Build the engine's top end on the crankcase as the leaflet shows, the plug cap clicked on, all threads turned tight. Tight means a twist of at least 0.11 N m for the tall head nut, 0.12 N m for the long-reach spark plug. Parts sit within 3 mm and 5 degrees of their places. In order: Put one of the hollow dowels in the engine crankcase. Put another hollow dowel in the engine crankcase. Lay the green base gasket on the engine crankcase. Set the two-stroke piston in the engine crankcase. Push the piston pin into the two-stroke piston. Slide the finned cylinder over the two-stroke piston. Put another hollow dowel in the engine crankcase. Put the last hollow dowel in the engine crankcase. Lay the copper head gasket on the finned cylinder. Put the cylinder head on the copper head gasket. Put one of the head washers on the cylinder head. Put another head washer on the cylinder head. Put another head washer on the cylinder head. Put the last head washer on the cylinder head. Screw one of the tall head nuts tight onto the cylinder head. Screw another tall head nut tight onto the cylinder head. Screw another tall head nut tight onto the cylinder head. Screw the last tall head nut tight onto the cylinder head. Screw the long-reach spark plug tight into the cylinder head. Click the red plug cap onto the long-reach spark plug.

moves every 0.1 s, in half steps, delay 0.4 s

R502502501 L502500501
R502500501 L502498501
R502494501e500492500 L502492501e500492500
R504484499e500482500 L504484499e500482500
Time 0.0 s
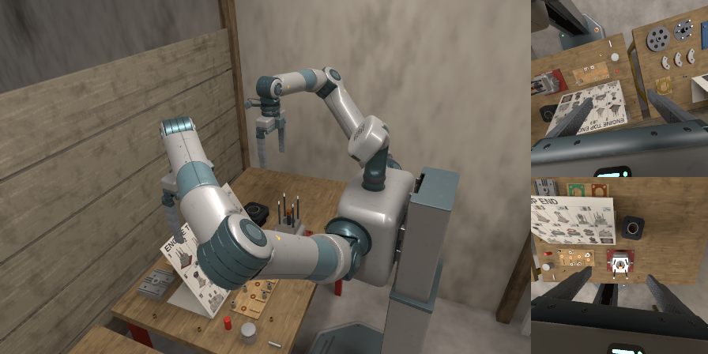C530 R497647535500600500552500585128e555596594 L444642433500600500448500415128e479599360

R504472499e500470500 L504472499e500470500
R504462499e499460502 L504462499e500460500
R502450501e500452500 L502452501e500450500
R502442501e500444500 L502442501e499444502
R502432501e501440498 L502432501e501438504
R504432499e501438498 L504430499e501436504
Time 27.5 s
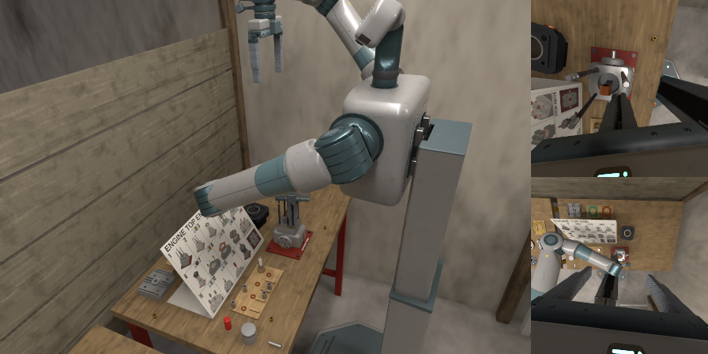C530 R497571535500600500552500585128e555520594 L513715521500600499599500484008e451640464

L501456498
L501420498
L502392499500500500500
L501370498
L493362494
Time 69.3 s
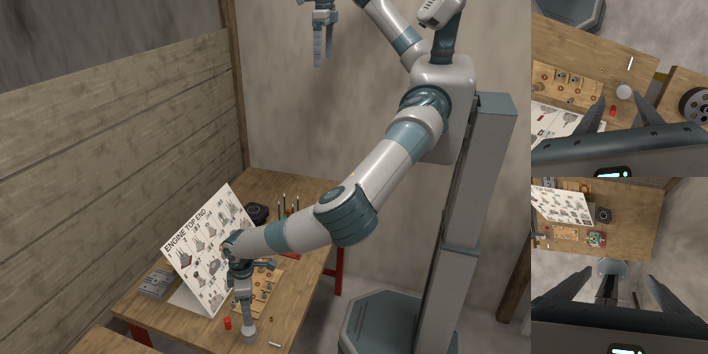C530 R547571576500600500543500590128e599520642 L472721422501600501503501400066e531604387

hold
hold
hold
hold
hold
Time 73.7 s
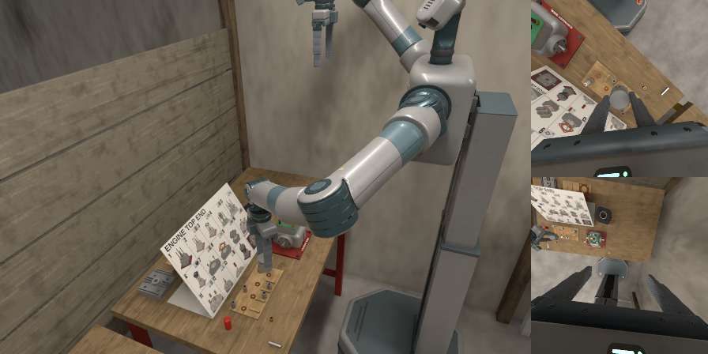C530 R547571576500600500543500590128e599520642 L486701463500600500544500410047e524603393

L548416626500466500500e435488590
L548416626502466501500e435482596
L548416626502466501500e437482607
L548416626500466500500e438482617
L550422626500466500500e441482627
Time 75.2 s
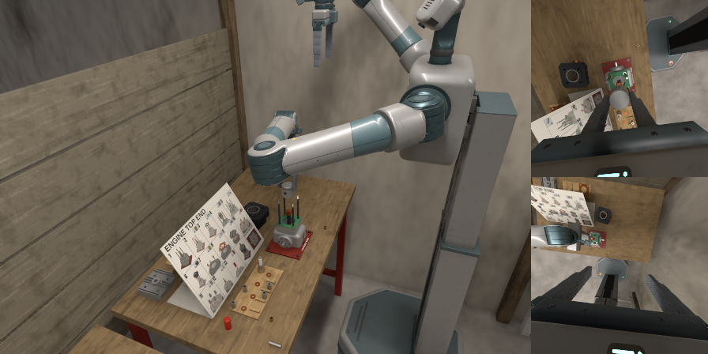C530 R547571576500600500543500590128e599520642 L509679530500600499589500455047e495604447

hold
hold
hold
hold
hold
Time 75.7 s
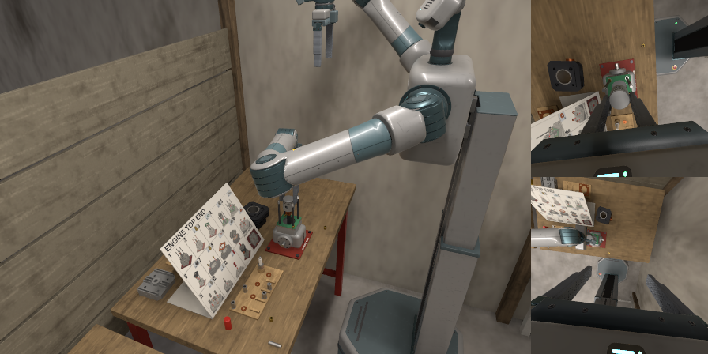C530 R547571576500600500543500590128e599520642 L509693531500600500591500459047e496614448

hold
L502500499
hold
hold
L502504499
L501506498
L501512498
L501514498
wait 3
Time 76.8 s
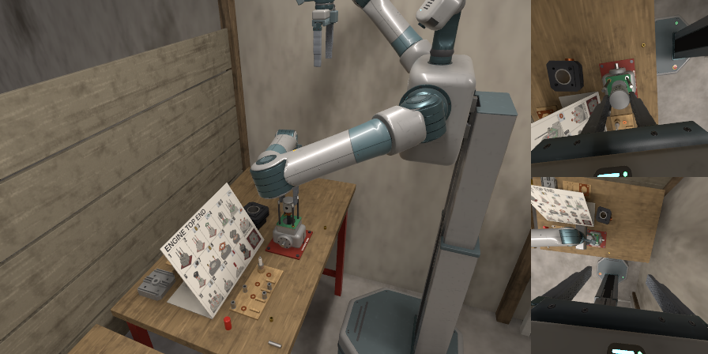C530 R547571576500600500543500590128e599520642 L509694531500600500591500459047e497615448

hold
L502506499
L502512499
L502520499
L502526501
L502530501
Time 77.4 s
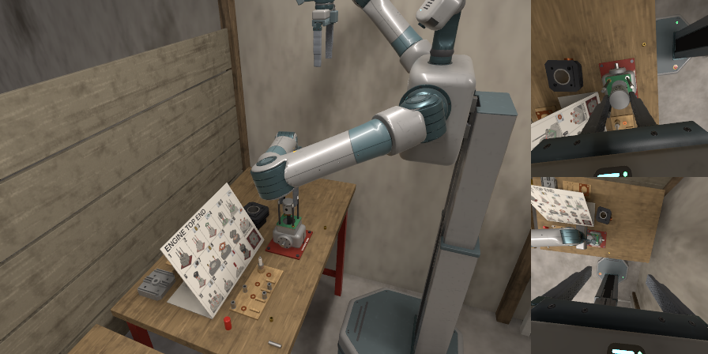C530 R547571576500600500543500590128e599520642 L509696531500600500591500459047e497616448

L502530501
L502526499
L502522499
hold
hold
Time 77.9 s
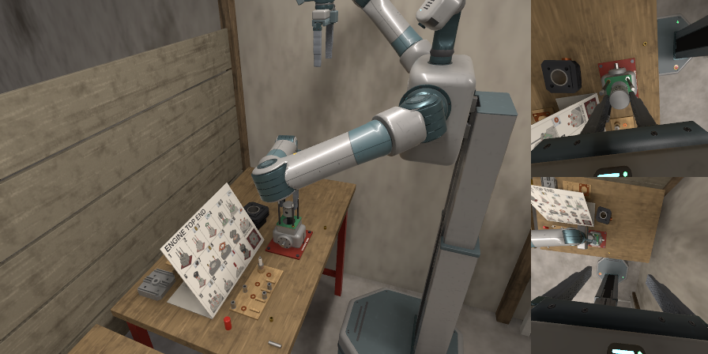C530 R547571576500600500543500590128e599520642 L509700531500600500591500459047e497618448

hold
hold
L502502501500500500511
hold
L502500501
hold
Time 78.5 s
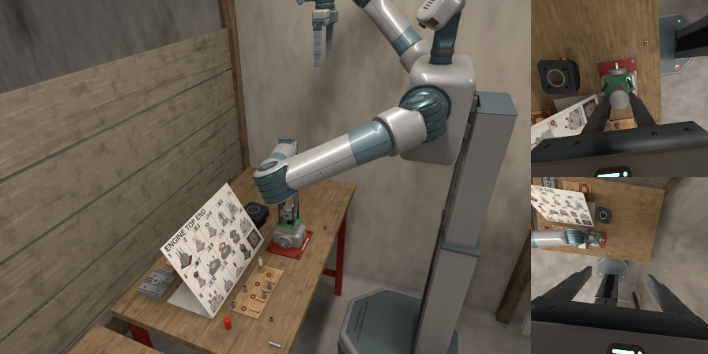C530 R547571576500600500543500590128e599520642 L509703530500600500591500459047e498620448

hold
hold
hold
L502482499e496484501
L502460499e492472498
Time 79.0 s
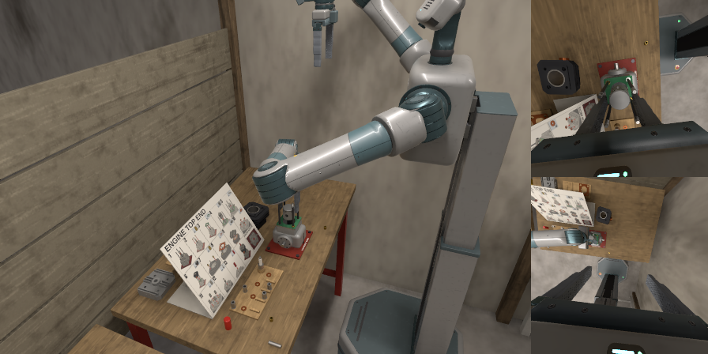C530 R547571576500600500543500590128e599520642 L509703531500600500591500459058e498620448

L502424499e488454497
L503398497500498500500e487442494
L500384479500486500500
L497392453500472500471
L492436419500460500500
L489488391500454500500
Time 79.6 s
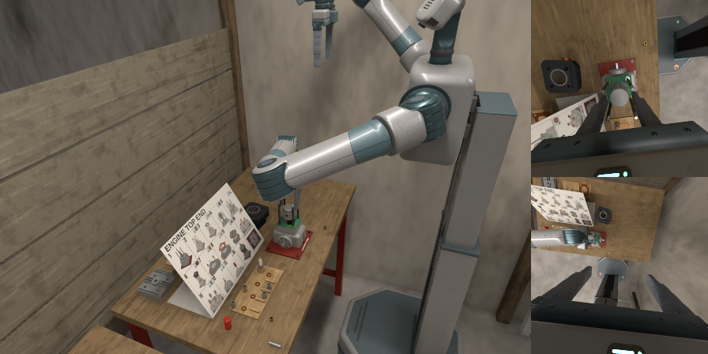C530 R547571576500600500543500590128e599520642 L509698531500600500591500459058e497617448

L488530374500450500500
L486552367500450500500
L486562365500450500500
L486564365500452500500e566502375
L486566365500452500500
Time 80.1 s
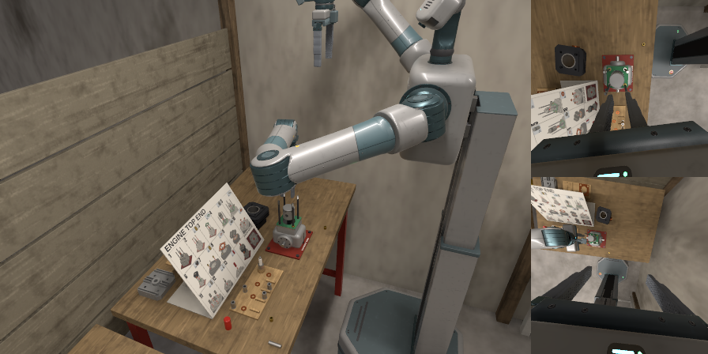C530 R547571576500600500543500590128e599520642 L508681521500600500597500475029e498607437

L488564366500452500500
L486566365500452500500
L486566365498452499500
L486566365498452499500
L486564367499450502500
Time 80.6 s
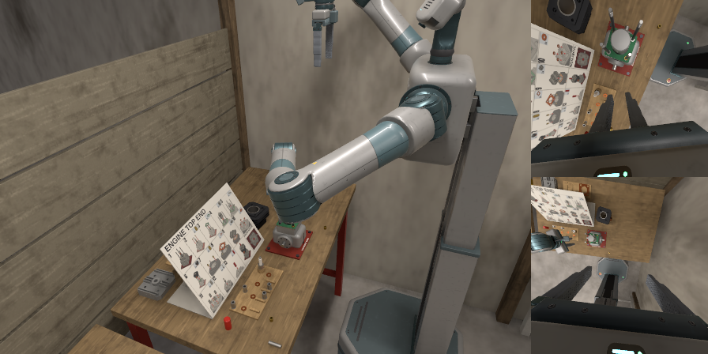C530 R547571576500600500543500590128e599520642 L505692496500600501600500508029e510609412

L486564367499450502500
L486564365499450502500
L486566365500452500500
L486566365500452500500
L486564367500452500500
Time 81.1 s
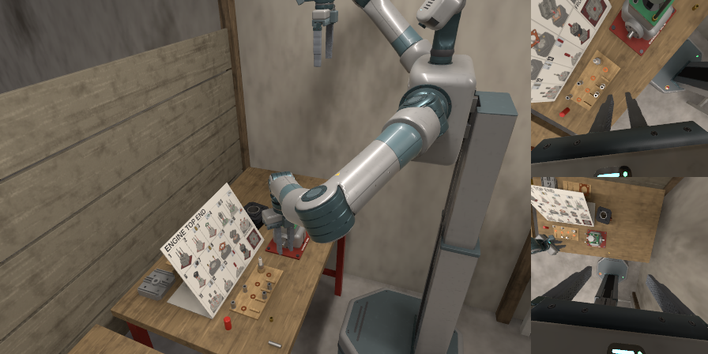C530 R547571576500600500543500590128e599520642 L502705470501600500592499539029e524607394

L486564367499452502500
L484564365499450502500
L484564367499450502500
L487562370499452502500
L488560380498456501500
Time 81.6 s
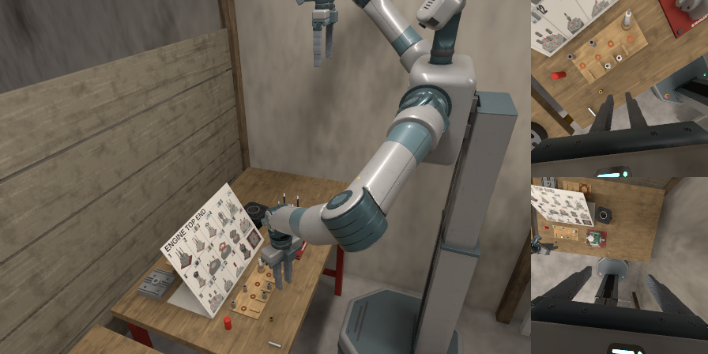C530 R547571576500600500543500590128e599520642 L499717444501600501574499567029e536604383

L491554408498466501500
L494548440499476502500
L498534470500486500500
L499520487
hold
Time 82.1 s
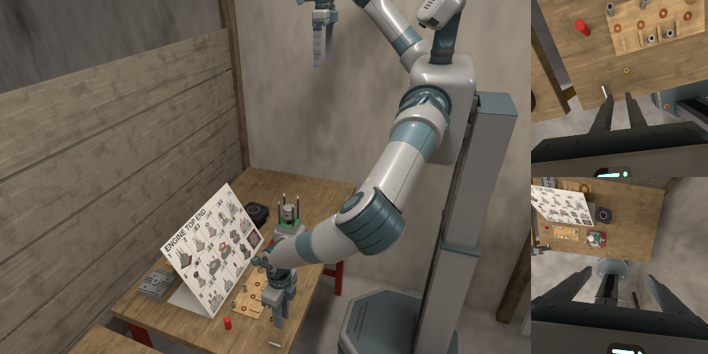C530 R547571576500600500543500590128e599520642 L497730419500600501549499587029e541602379

hold
hold
hold
hold
hold
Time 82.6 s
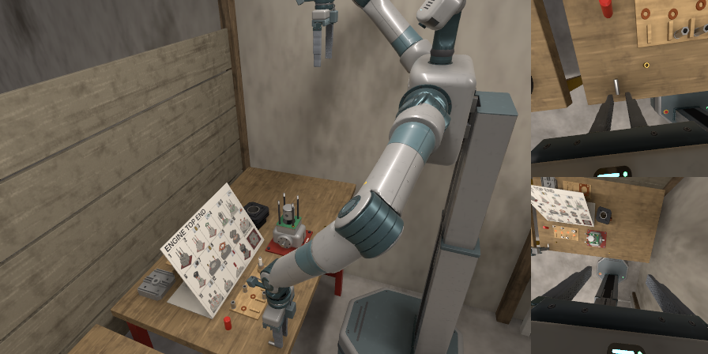C530 R547571576500600500543500590128e599520642 L496736411500600500539500592029e541604380

hold
hold
L505518497e490504507
L506536493
L506548493
L504546495
L502532499
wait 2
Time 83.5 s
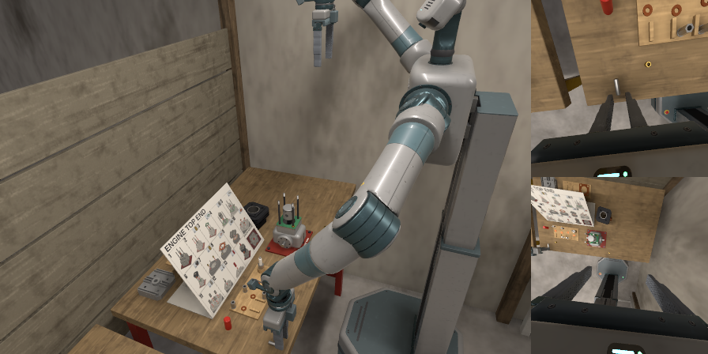C530 R547571576500600500543500590128e599520642 L496739411500600500539500592029e540605380

hold
hold
L502502501499500502472
hold
L502500501
L502500499500500500500
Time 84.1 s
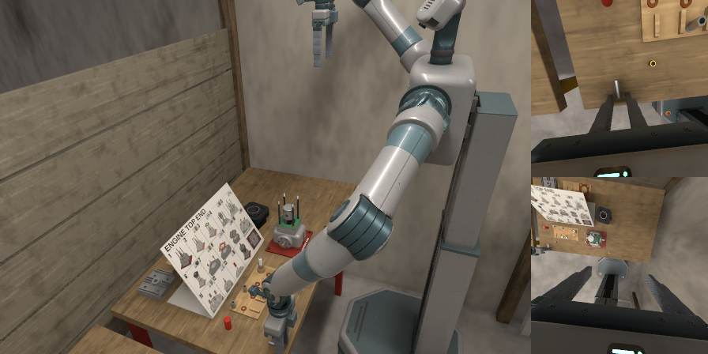C530 R547571576500600500543500590128e599520642 L496744410500600500539500592029e538608383

hold
hold
L502500501
hold
hold
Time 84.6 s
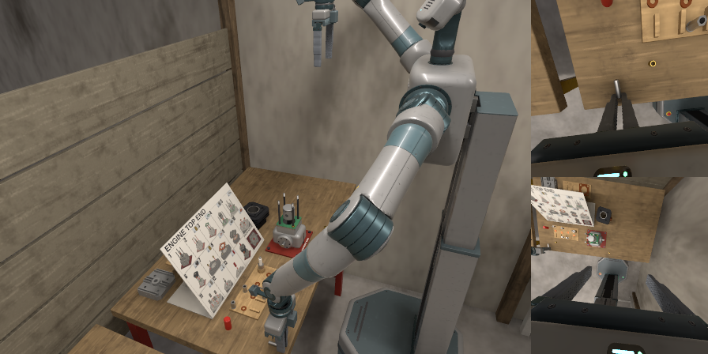C530 R547571576500600500543500590128e599520642 L496744410500600500539500592011e538608382

L501482502500502500500
L502462509500508500500
L504450537500520500500
L507448571500534500500
L509454600500544500500
L510456613500550500500
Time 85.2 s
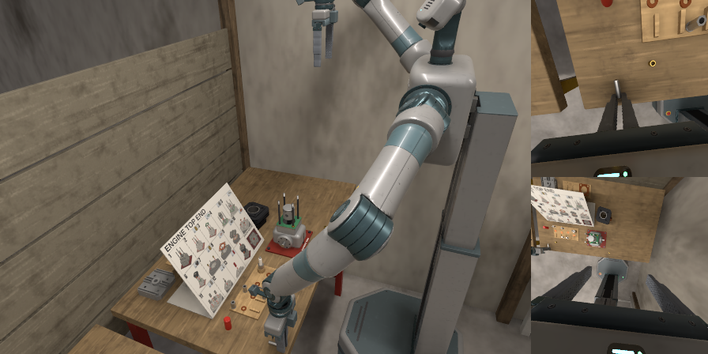C530 R547571576500600500543500590128e599520642 L496743410500600500540500592011e538608382

L510458619500552500500
L510460619500552500500
L509460621500552500500
L509460621500552500500
L511460622500552500500e455516541
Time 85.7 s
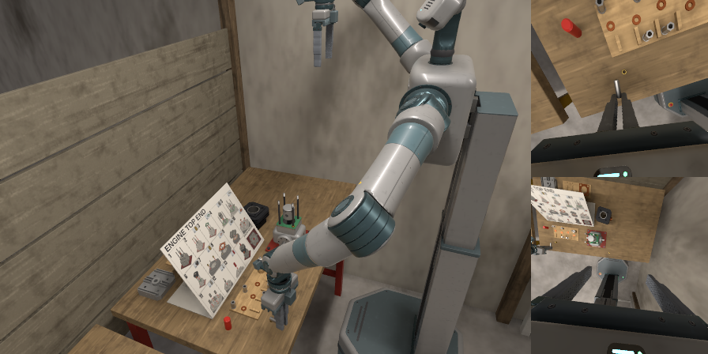C530 R547571576500600500543500590128e599520642 L497734425500600500560500580011e538605382

L509460621500552500500
L509460621500552500500
L509460621500552500500
L509460621500552500500
L512460620500552500500
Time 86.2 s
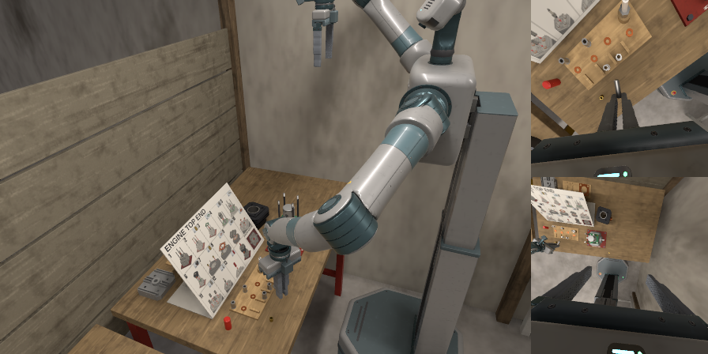C530 R547571576500600500543500590128e599520642 L498726448500600500584500554011e532609387

L512460620500552500500
L512460620500552500500e441512577
L509460621500552500500
L509460621500552500500
L509460621500552500500
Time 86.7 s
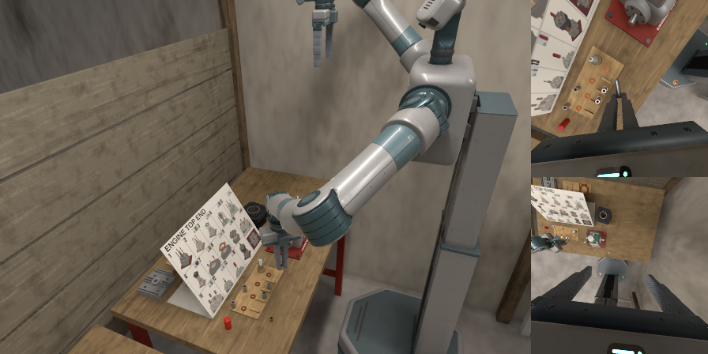C530 R547571576500600500543500590128e599520642 L499719471500600500597500522011e522612398

L512460620500552500500
L510460619500552500500
L512464613500550500500e451494600
L509480592502542501500e463498585
L507498564502532501500
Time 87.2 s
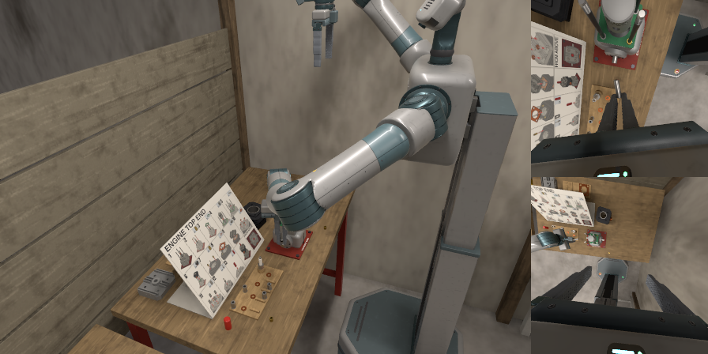C530 R547571576500600500543500590128e599520642 L501711495500600500599500488011e510615414

L504508537
hold
hold
hold
hold
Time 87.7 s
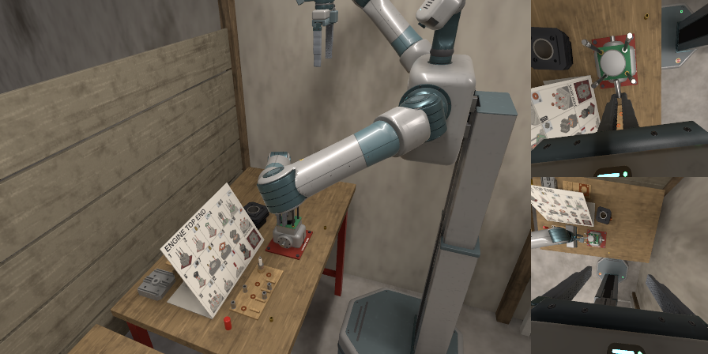C530 R547571576500600500543500590128e599520642 L502706513500600500592500460011e502615431

L502500501
L503500503500502500500
L507500510
L510500517
L512500522
L512502522
L514502525
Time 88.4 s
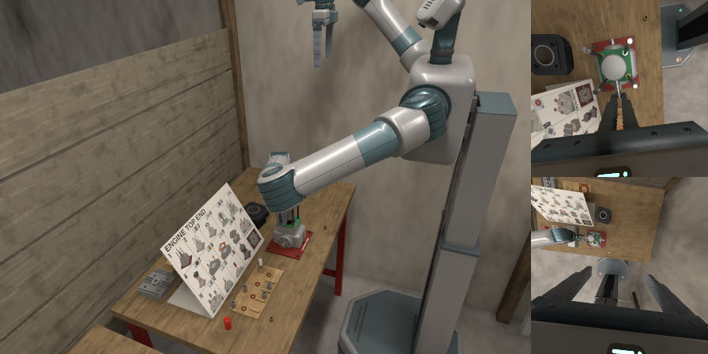C530 R547571576500600500543500590128e599520642 L502707515500600501591500458011e501616433

L514502525
L514500525
L512500522
L510500517
hold
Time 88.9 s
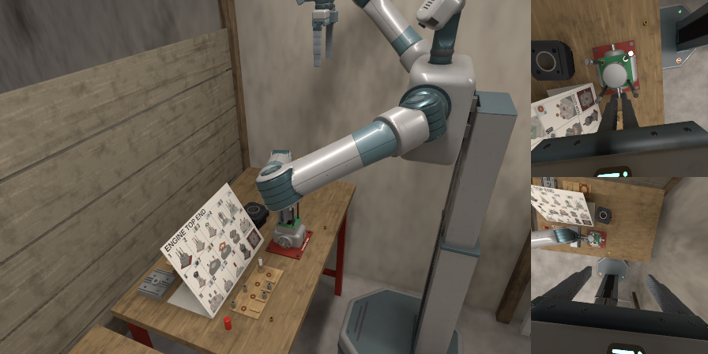C530 R547571576500600500543500590128e599520642 L504707518500600500590500457011e500617436

hold
hold
hold
L502500499498500501510
L502500499498500501505
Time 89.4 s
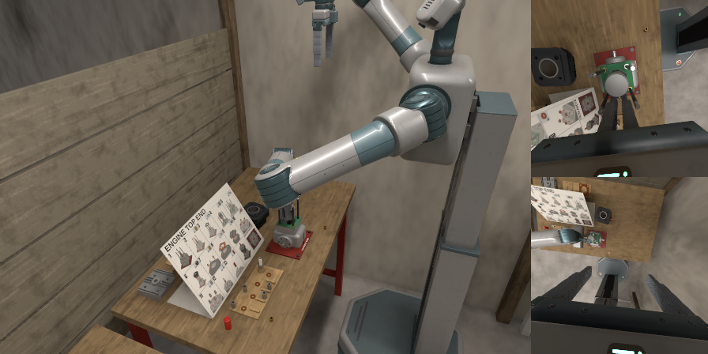C530 R547571576500600500543500590128e599520642 L505707522500600500590500457011e499618440

hold
L502500501500500500500
L501502498
L498502491
L496502486
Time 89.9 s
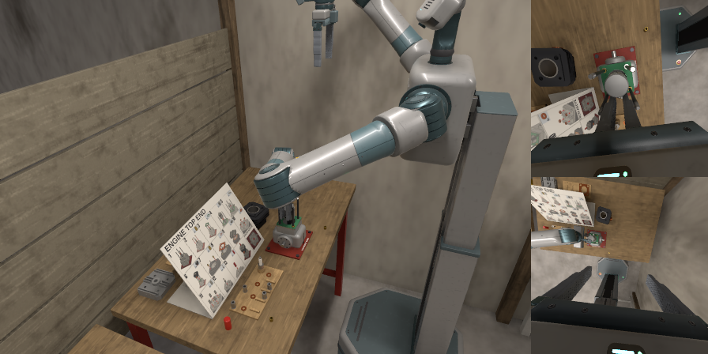C530 R547571576500600500543500590128e599520642 L505707522500600500590500457016e499618441

L495500482
L494500484505494497500
L495502488512484493500
L495504495520474487500
L496504499525468484500
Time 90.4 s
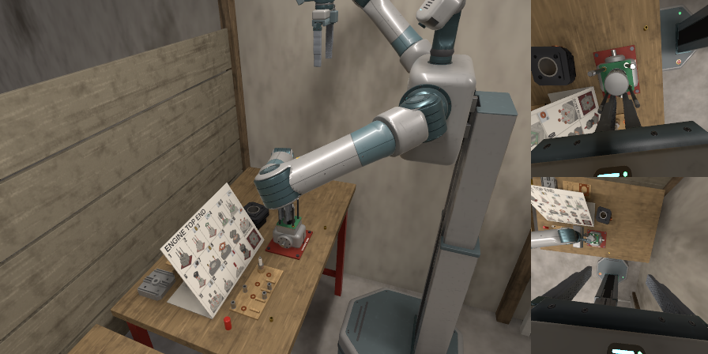C530 R547571576500600500543500590128e599520642 L505707521500600500590500457016e499618440

L494502498528466483485
L496502499528466483500
L497500503523470486500
L504502509
L506500516
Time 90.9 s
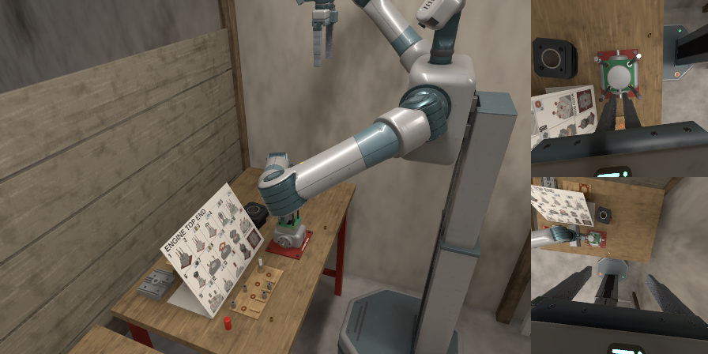C530 R547571576500600500543500590128e599520642 L504707520505600508594498467016e502618432

L511502520
L511500520
L510500517502500501500
L507500512
hold
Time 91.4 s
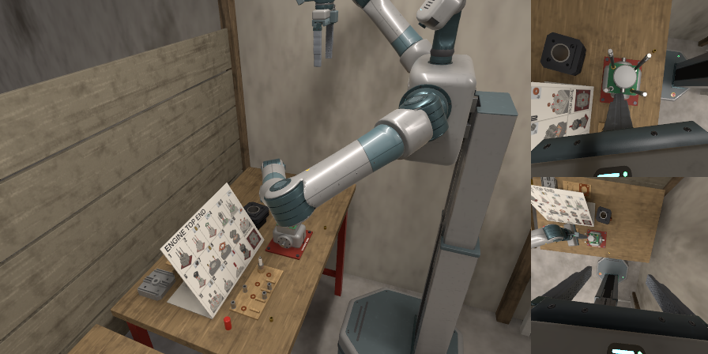C530 R547571576500600500543500590128e599520642 L503707521510597523598493483000e506620424

hold
hold
hold
hold
L500500494
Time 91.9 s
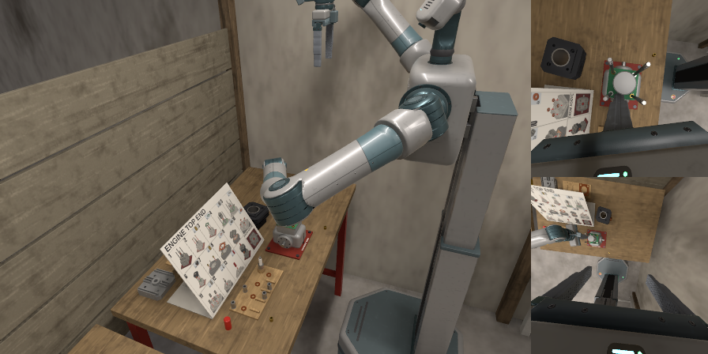C530 R547571576500600500543500590128e599520642 L504707523510597524598494483000e505621426

L497500489
L497500487
L498502491
hold
hold
hold
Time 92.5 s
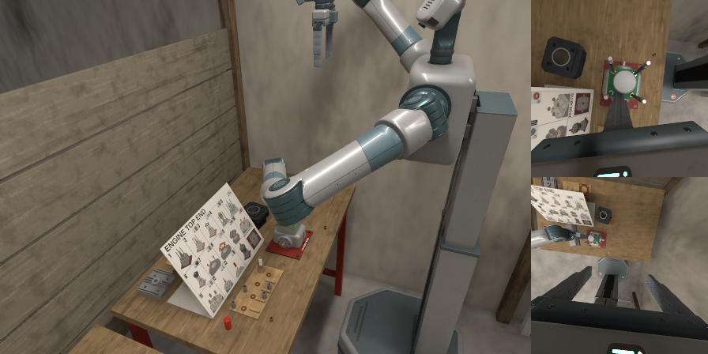C530 R547571576500600500543500590128e599520642 L504707523510597524598494483000e506620425

hold
hold
L502500499
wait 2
L502480499
L502456499e493472496
L502418501
L502390501
L495368509
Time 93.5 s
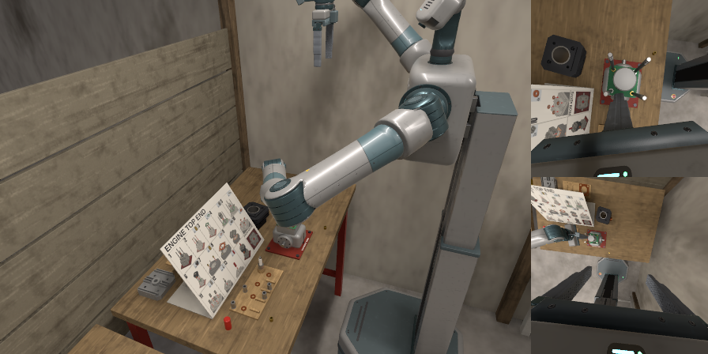C530 R547571576500600500543500590128e599520642 L504707522510597524598494483000e506620424

L488366521
L466398553
L445440584498504499500e460476591
L428484608493512502500e453492630
L419514618488520505540e454500655
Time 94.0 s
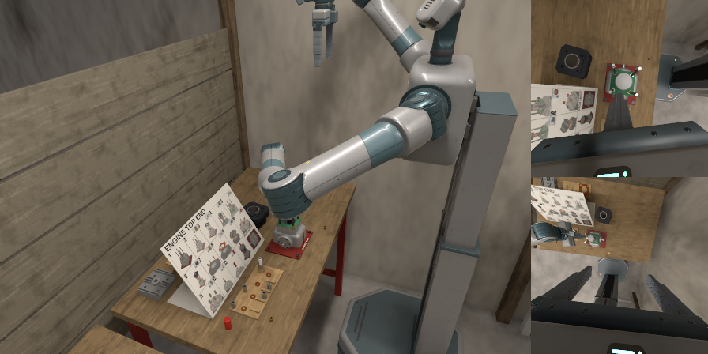C530 R547571576500600500543500590128e599520642 L503693522510597524598494483000e505613423

L416532620485526508540e461508666
L417544618485528510540e472508667
L421560611484530512540
L425576604485530515540
L433600589485530515540
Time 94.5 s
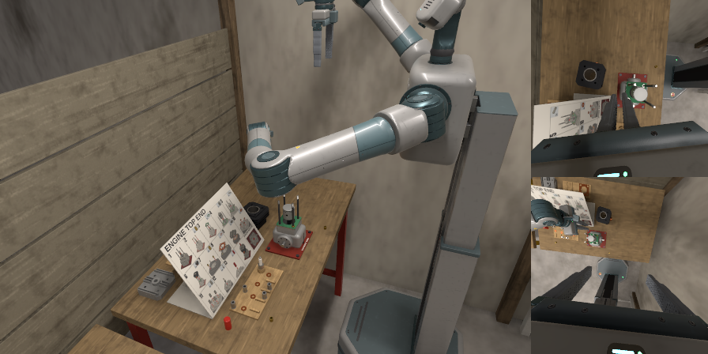C530 R547571576500600500543500590128e599519642 L491681539511597520597494477027e497608439

L444620572485530515536
L459632551487530515500
L470634531487528515500
L483618516492522512500
L492594506495514511500
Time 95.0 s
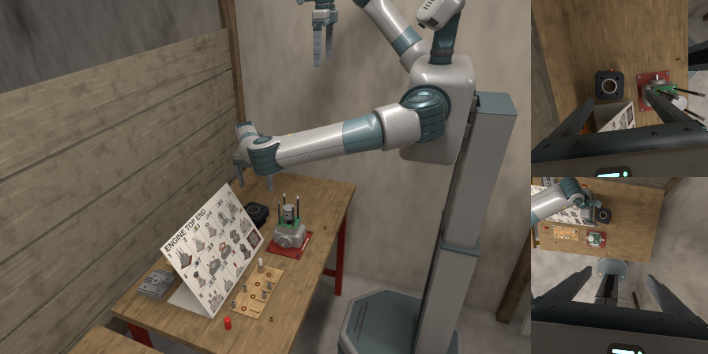C530 R547571576500600500543500590128e599520641 L476694559508599508591496459128e494611471

L496560501498508508500
hold
hold
hold
L502502499
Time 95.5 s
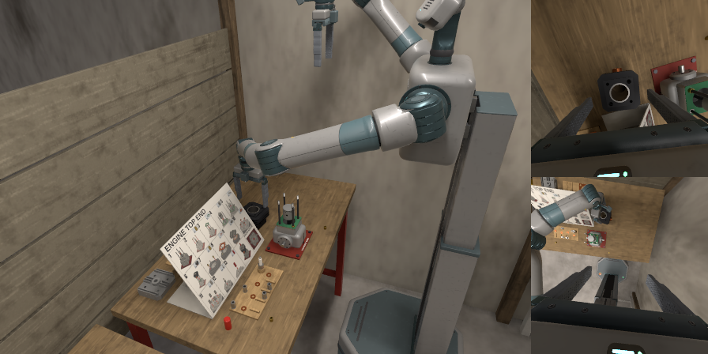C530 R547571576500600500543500590128e599520641 L471715565502600501584499446128e498622488

hold
L502504499
L502516499
L505532497
L505552497
L502564499
L502560499
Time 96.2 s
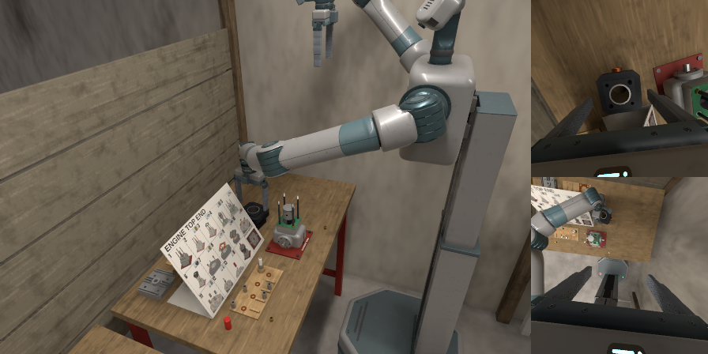C530 R547571576500600500543500590128e599520642 L471719565500600500583500445128e499624489

L502548501
L502532499
hold
hold
hold
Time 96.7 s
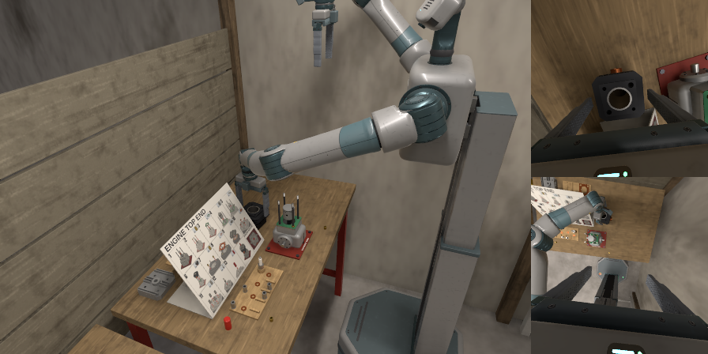C530 R547571576500600500543500590128e599520642 L471728565500600500583500445128e501628492

L502502499500500500460
L502500499500500500460
L502500499500500500460
L502500499500500500490
L502500499500500500490
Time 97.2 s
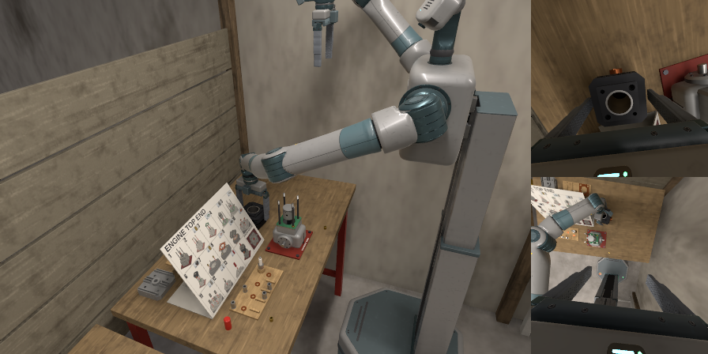C530 R547571576500600500543500590128e599520642 L471732565500600500583500445128e503631493

L502500499500500500490
hold
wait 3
L500482500
L500460500
L500424500
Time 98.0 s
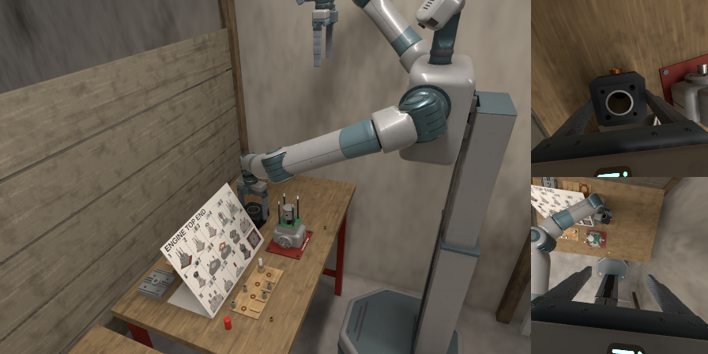C530 R547571576500600500543500590128e599520642 L471732564500600500583500445112e503631493

L499388502
L502358501
L504348499
L502344499500508500500
L504346499500522500500
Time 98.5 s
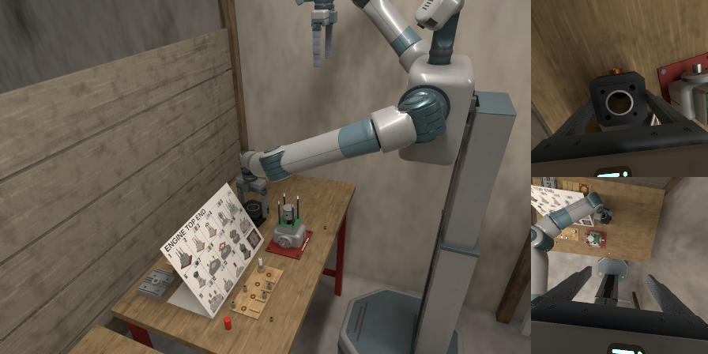C530 R547571576500600500543500590128e599520642 L471727564500600500583500445112e501629491

L508346494500546500500
L516348486500568500500
L529354471500584500500
L544368454500592500500
L564392435500594500500
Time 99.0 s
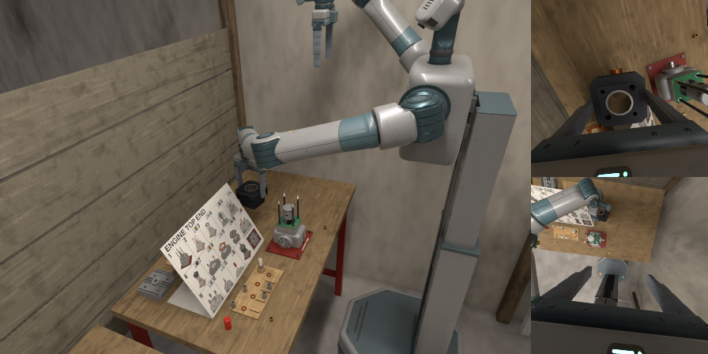C530 R547571576500600500543500590128e599520642 L471700564500600500580500440112e496614485

L582420417500596500500
L594450404498596499500
L600472397499596498500
L600486397499594498500e505486402
L593494406499586498500e507492415
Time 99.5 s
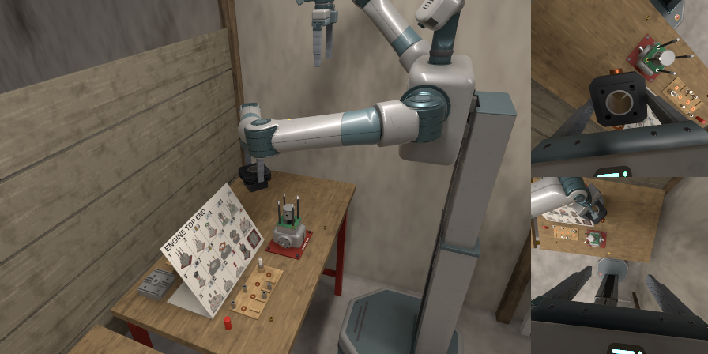C530 R547571576500600500543500590128e599520642 L478675558499600500536500407112e492599476

L573506427498570499500e507498438
L552516450498550499500e506506458
L528514473500530500500e504506478
L516508488e502504492
Le501500496
